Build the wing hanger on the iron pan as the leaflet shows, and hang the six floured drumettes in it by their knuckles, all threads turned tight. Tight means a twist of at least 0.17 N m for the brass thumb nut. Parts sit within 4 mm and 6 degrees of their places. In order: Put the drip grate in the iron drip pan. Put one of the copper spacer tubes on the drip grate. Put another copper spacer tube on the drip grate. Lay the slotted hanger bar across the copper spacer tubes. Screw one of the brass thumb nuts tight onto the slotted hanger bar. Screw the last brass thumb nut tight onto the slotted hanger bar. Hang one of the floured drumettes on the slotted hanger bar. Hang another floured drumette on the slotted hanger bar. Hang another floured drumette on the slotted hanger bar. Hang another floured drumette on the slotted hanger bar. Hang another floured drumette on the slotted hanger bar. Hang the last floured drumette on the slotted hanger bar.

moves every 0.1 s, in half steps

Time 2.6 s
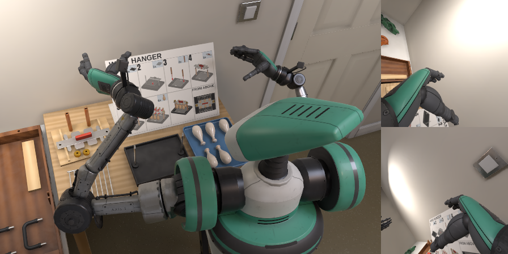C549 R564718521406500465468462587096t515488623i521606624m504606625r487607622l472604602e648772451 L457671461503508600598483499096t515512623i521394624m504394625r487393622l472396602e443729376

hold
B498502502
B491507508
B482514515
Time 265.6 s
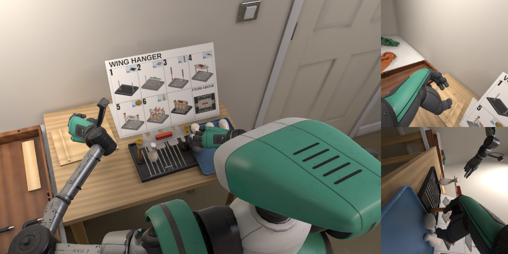C549 R532774476462569562408476470026t515519624i515575625m507544574r490540566l478539560e644724419 L438738460513564575599499484029t515476624i524431625m506431625r490460566l478460560e433708339

R509526491
R508536493e499510493
R504536497e495510497
R500530500e492504502
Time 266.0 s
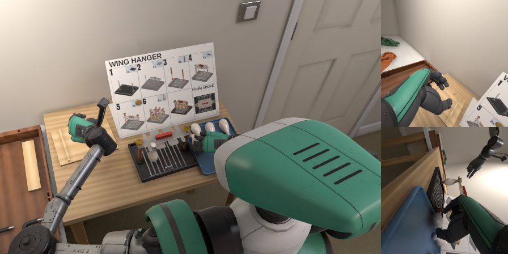C549 R533780475462569562408475470026t515519624i515575625m507544574r490540566l478539560e644725418 L438738460513565575599499484029t515476624i524431625m506431625r490460566l478460560e433708339

R501522503e494498506
Re496498503
hold
hold
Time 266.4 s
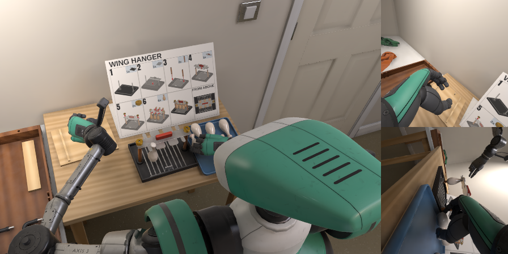C549 R533783475462569562408475470026t515519624i515575625m507544574r490540566l478539560e643725419 L438738461513564575599499484029t515476624i524431625m506431625r490460566l478460560e433708339

R501500498501500498500t500504500i500498500
Rt500506500i500496500
R499500497500500500500i500496500
Rt500504500i500496500
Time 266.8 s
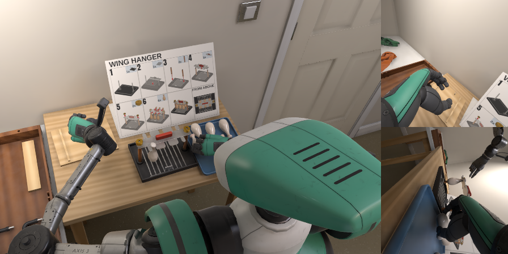C549 R533783475462569562408476470020t515523624i515572625m507544574r490540566l478539560e643726418 L438738460513565575599499484029t515476624i524431625m506431625r490460566l478460560e433708339

Rt500504500i500496500
Ri500496500
Rt500502500i500498500
Rt501505499i501494499m500500498r500501498l501501498
Rm500500497r500500497
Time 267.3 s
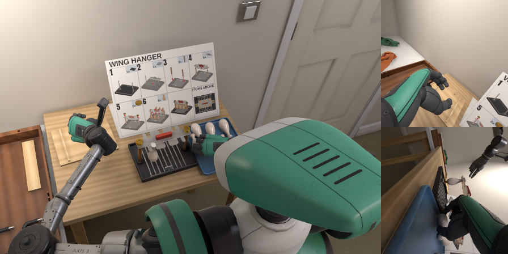C549 R533783475462569562408476470017t515525625i515570626m507544573r490540566l479539559e643726418 L438738460513564575599499484029t515476624i524431625m506431625r490460566l478460560e433708339

Rt500507498i500492498m500500497r500500497l501500497
Rm500500497r500500497l500500497
Ri500493499m500500497r500500497
Ri501494499m500500497r500500497l500500498
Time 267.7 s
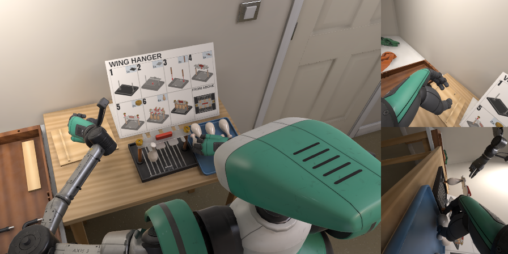C549 R533783475462569562408476470016t515525624i515569625m507544569r490540561l479539555e643726418 L438738460513564575599499484029t515476624i524431625m506431625r490460566l478460560e433708339

Rt501507499m500500497r500501497l501501498
R500498500
hold
Rm500500499r500501499l500501499
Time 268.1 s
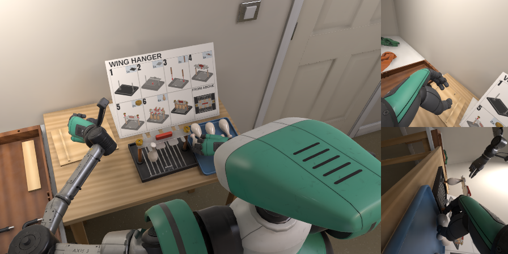C549 R533783475462569562408476470016t515526624i515569625m507544566r490541559l479541553e643726418 L438738460513565575599499484029t515476624i524431625m506431625r490460566l478460560e433708339

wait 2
Rt500503499i500497499
Rt499500500i500499500
Rt500499500i500501500
Rt500498500i500502500
Rt500498500i500502500
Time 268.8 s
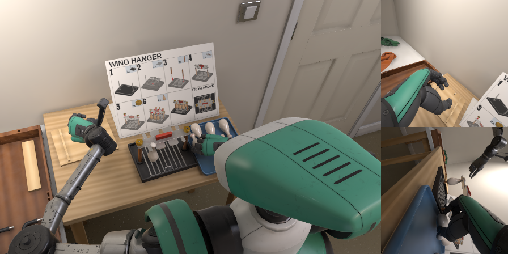C549 R533783475462569562408476470019t515524624i515571625m507544566r490542558l479541553e643726418 L438738460513565575599499484029t515476624i524431625m506431625r490460566l478460560e433708339

Rt500497500i500503500
Rt500497500m500500502r500500502l500500502
Rm500499505l500500503
Rm500500506l500498505
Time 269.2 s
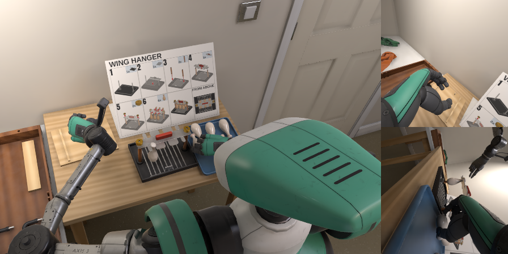C549 R533783475462569562408476470023t515521624i515574625m507544568r490542560l478541555e643726418 L438738460513564575599499484029t515476624i524431625m506431625r490460566l478460560e433708339

Rm500500505r500500502l501498503
R500498500l501499503
Rm499500502r500500502l500500502
R501500503r499500502
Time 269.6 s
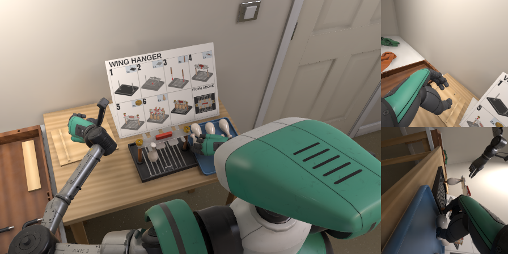C549 R533782475462569562408476470023t515520624i515574625m506544573r490541562l479539559e643726418 L438738460513564575599499484029t515476624i524431625m506431625r490460566l478460560e433708339

R498502508e496492512
R498502512m500500501r500500502
R496502512
R498502508
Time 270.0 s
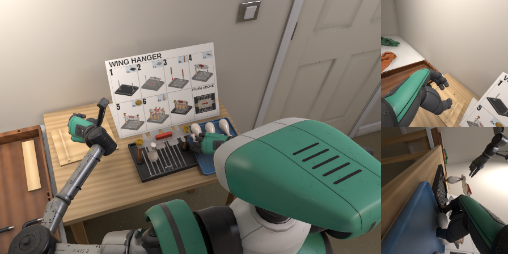C549 R532783477462569562408476470023t515520624i515574625m506543574r490541565l478539559e642724421 L438738461513565575599499484029t515476624i524431625m506431625r490460566l478460560e433708339

R498500504r500499501
hold
Rr500499501
R500500500t500505500i500495500
hold
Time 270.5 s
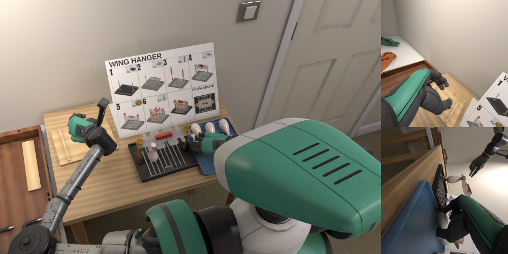C549 R532783477462569562408476470022t515521624i515573625m506543574r490540566l478539559e642724421 L438738460513564575599499484029t515476624i524431625m506431625r490460566l478460560e433708339

Ri500495500
Rt501500500i500499500
Rt501504499i501494499m500500499r500500499l501500499
Rt501506499i501493499m500500497r500500497l501500497
Rt500507499
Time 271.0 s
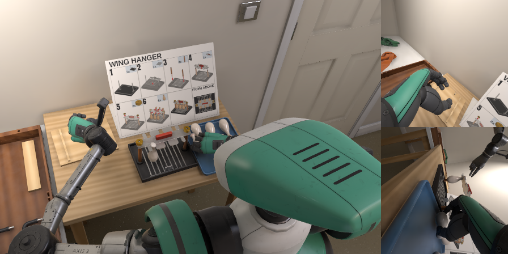C549 R532783477462569562408476470018t515524624i516570626m506543573r490540565l479539558e642724421 L438738460513564575599499484029t515476624i524431625m506431625r490460566l478460560e433708339

Ri500493499m500500497r500500497
Rt500507499m500500497r500500497l500500498
Rm500500497l500500498
Ri501493498m500500497r500500497l500500498
Rm500500497r500501498l500501498
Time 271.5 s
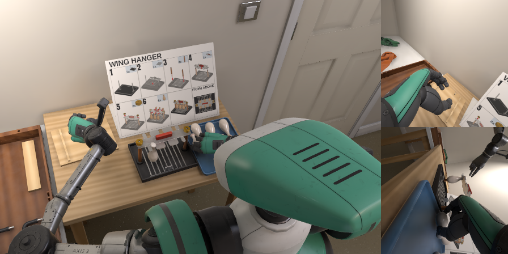C549 R532783477462569562408476470017t515524624i515570626m506543568r490540560l479540555e642724421 L438738460513564575599499484029t515476624i524431625m506431625r490460566l478460560e433708339

Rm500500497
hold
Rm500501498r499501499l500501499
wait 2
R504496488
